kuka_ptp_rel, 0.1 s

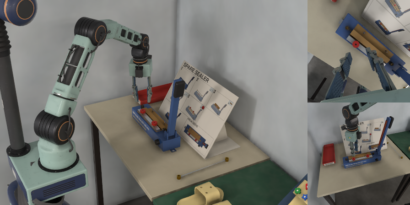R joints -26 33 3 87 -3 57 160, 527 261 962, 6 1 -100, 77 -64 4, 44. Torso joints 332. Camera -348 -1347 1979, 44 75 -50, 87 -50 0

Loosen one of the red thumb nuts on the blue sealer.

PTP_REL {A1 -1.01, A2 1.44, A3 -0.79, A4 -2.26, A5 0.50, A6 1.86, A7 3.54}
